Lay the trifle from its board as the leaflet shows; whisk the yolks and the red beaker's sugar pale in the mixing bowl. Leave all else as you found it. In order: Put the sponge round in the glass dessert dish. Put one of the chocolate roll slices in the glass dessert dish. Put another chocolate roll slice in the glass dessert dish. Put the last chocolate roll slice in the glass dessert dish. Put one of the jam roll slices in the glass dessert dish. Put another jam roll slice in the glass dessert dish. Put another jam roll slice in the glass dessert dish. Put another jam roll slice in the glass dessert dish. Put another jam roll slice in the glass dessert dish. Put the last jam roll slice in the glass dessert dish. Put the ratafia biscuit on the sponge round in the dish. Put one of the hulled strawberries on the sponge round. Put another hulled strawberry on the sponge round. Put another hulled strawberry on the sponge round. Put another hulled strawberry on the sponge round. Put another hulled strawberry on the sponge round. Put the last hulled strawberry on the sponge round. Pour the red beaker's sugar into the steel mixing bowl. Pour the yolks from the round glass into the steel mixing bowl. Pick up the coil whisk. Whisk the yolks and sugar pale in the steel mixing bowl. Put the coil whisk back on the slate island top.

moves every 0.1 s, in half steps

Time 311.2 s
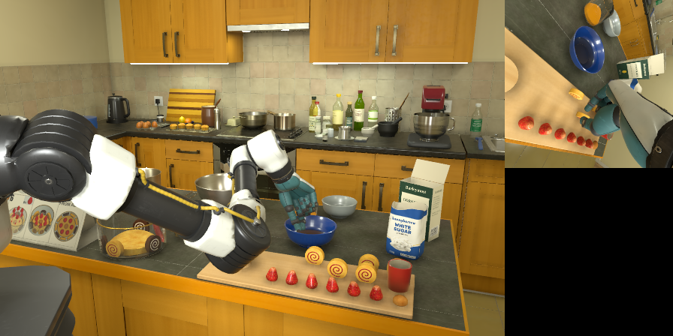C515 R528608506523589461548524584004t515533624i516560625m506544574r490540566l478539560e491582429

R582496472499486479500
R551496483499492487500
R521496493500496494500
hold
hold
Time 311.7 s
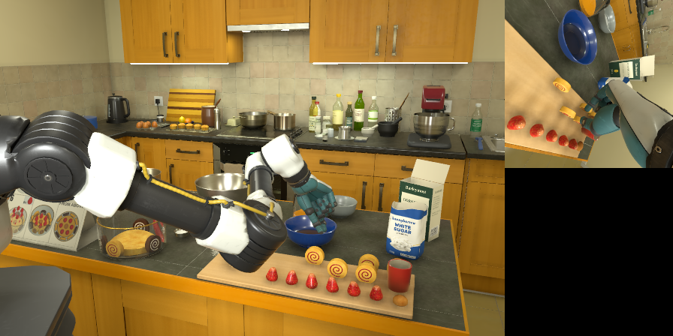C515 R541608502535586463544520587004t515533624i516560625m506544574r490540566l478539560e498578422

hold
R510522493t500494500i499507500
R524548487500498500500t500490500i499510500
R533566485
R533564485500498500500
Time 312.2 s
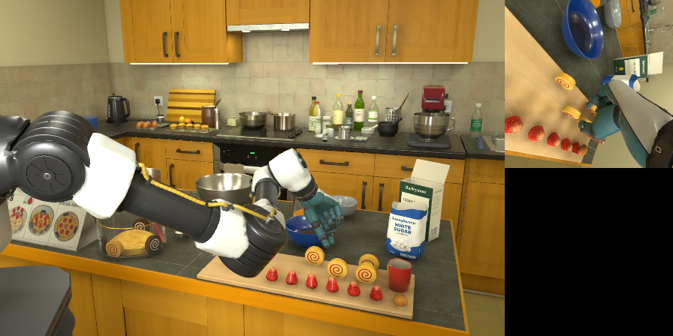C515 R546616501535586463544520588016t515525624i515568625m506544574r490540566l478539560e498579420

R528558486
R521544487501498499500
R514532492
R509522494
R503508497
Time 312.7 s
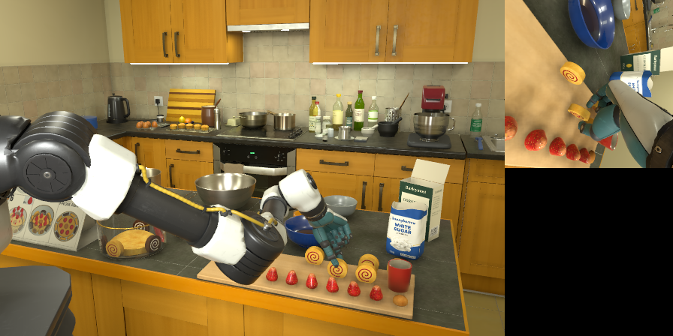C515 R551628499535586463543520588018t515523624i515570625m506544574r490540566l478539560e496581419

R500500497
hold
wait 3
Rt500506500i500497500
hold
Ri500496500
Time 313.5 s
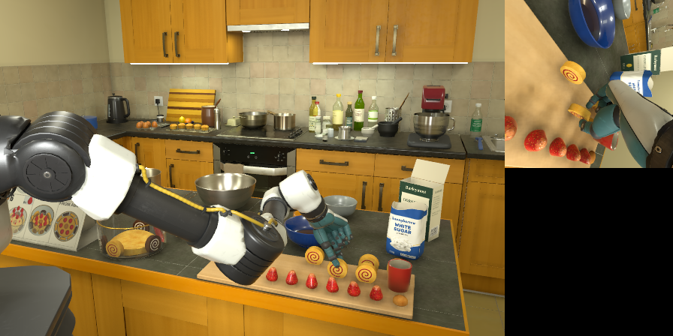C515 R552628498535586463543520588012t515528624i515568625m506544574r490540566l478539560e496582419

Rt500505500i500496500
Rt500504500i500496500
Rt500504500i500496500
Rt500504500i500496500
Rt500504500i500496500
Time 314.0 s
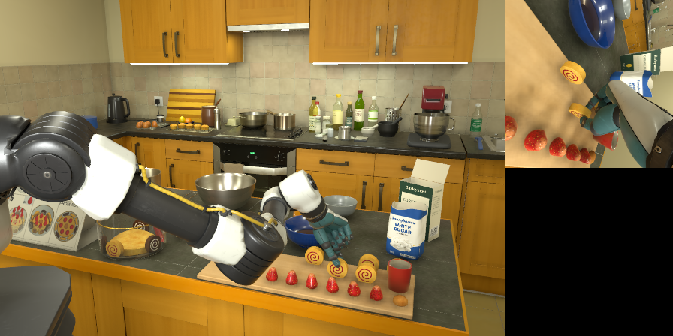C515 R552628498535586463543520588005t515533625i515563625m506544574r490540566l478539560e496582419

Rt500501500i500499500
Rt500504498i500496498m500500499r500500499l501500499
Rt501509497i502492497m500500497r500500497l501500497
Rt501511496i502490497
R496492499m500500497r500500497l501500497
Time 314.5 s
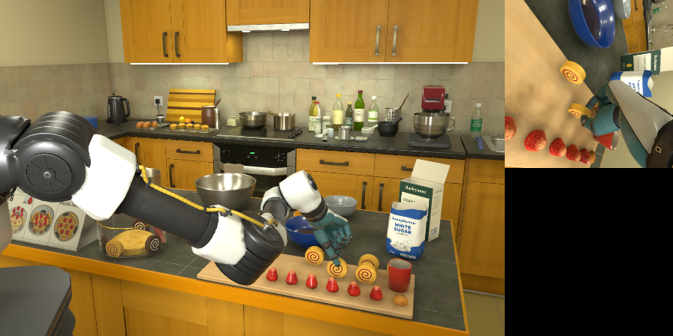C515 R552628498535586463543520588001t516536624i516561625m506544572r490540563l479539557e496582419

R487476501m500500497r500500497l501500498
R474456508500498500500i501491497m500500497l500500498
R446436519496490501500m500500497r500500497l500500498
R419426529490482504500m500500497l500500498
R396434540484470507500i501491497m500500497r500501497l500501498
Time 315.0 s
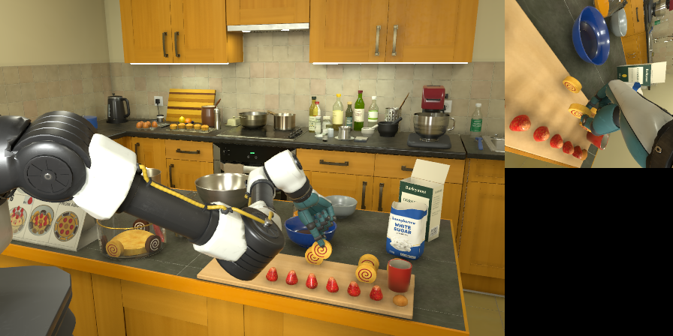C515 R540615503538585463534524591001t516537623i516560625m506544567r490540559l479539554e496580421

R381448547482460510500
R374460551482452510500m500500497r500501498l500501498
R372466550482450510500
R372470550483446508500
R371472548486446508500m500501499r499501499l500501499
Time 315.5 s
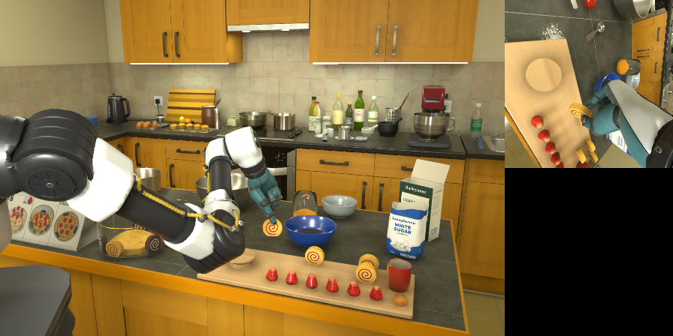C515 R508607516546583468492540591001t516537623i516560625m506544564r490541557l478541551e480587437

R372476547489444506500
R372478547491442506500
R374480546493442504500r500502499
R371480546494440503500
R371484546496438501500
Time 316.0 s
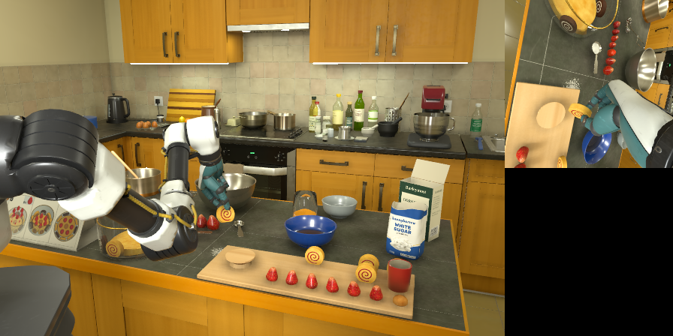C515 R476602529555583489447545572001t516537623i516560625m506545563r490543556l478542551e457588450

R371486546500436500500
R374488543503436500500
R372490544504434499500
R372494544506434497500
R372496544510434496500
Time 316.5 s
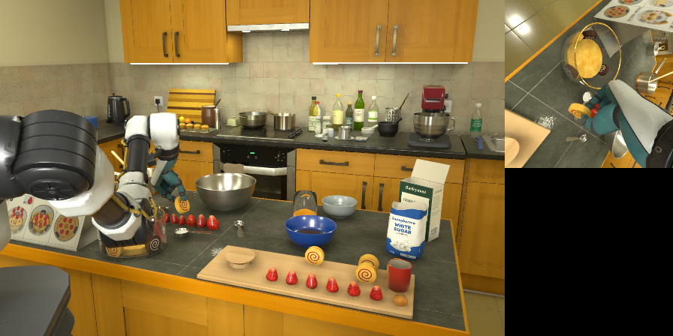C515 R447601541554582519419545538001t516537623i516560625m506545563r490543556l478542551e434585457

R375500544511432494500
R381504541513434493500
R405508532511448494500
R432510522510462496500
R463506511507478499500
